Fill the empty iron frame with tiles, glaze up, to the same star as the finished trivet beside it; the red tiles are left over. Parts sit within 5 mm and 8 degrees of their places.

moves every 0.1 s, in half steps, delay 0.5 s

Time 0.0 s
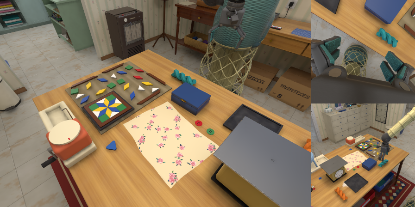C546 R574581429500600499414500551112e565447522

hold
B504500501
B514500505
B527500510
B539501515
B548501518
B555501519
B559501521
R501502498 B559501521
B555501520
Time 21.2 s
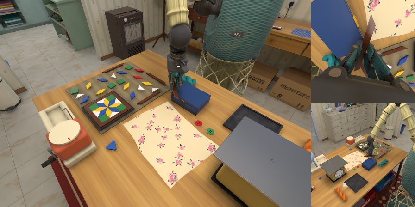C546 R520618399499600500400499491017e505461467

R608498467500480500500e546510457
R608502467500480497500e549512456
R608504467500478497500e553516454
R608506467498478499500e554518455
R607510468500480500500
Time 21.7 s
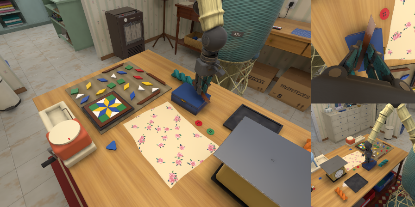C546 R550617391499600500404499471017e522460454

R605512467501480498500
R608514467500478497500
R605518467498480499500
R597518471498482499500e552532459
R585518475498484499500
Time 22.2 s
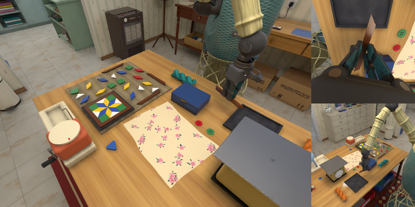C546 R580618382499600500412499452017e537463441

R564514480498486499500
R547510487500490500500
R527506493500494500500
R514504495
hold
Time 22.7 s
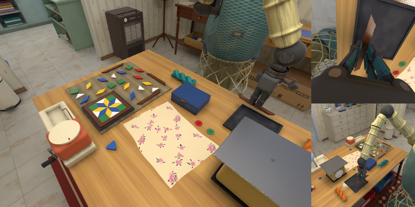C546 R609623373499600500423499436017e554471428

hold
R500498500
hold
hold
hold
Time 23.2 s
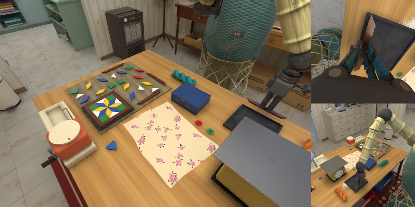C546 R618625370499600500427499431017e561476423

hold
hold
R499502502
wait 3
R500510500
R500522500
R500532497500498497500
R498534496
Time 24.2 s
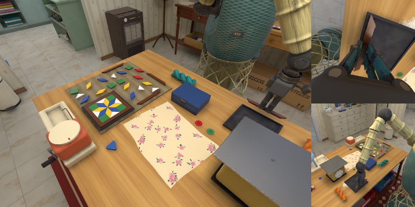C546 R618625370499600500427499431017e561476423

R498526499
R500514500
R502504501
hold
hold
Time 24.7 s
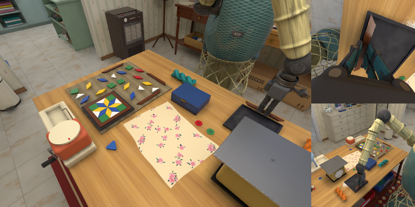C546 R618631370500600500428500431017e562479421

R500500500500502500500
R503502500
R503506500
R500508500
R500510500
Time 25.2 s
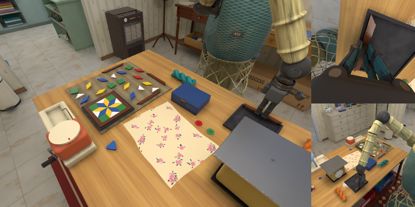C546 R618634370500600500428500431017e563481419

R500510500
R502510501
R503508502e502506497
Re501504498
hold
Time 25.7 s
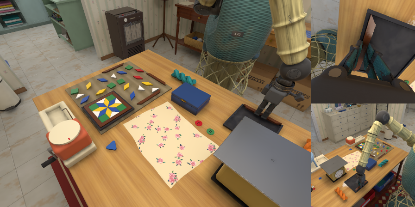C546 R618635370500600500427500431017e564482419

hold
R500500503500500500510
R500500503500500500506
hold
hold
R501494498
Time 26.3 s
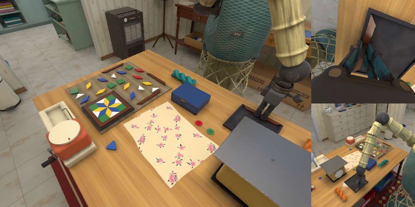C546 R618637370500600500427500431017e565483418

R501482498
R492472501500504500503
R476466505500508500500
R460460508500514500500
R440454511502520501500e455462534
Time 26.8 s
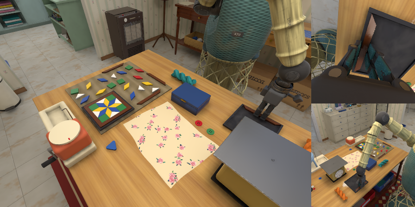C546 R618637370500600500427500431023e565483418

R425452512500526500500e446460540
R413458514500530500500e444460543
R408468515502532501500e448466541
R403478514502532501500e450472538
R401488515500532500500e453478535
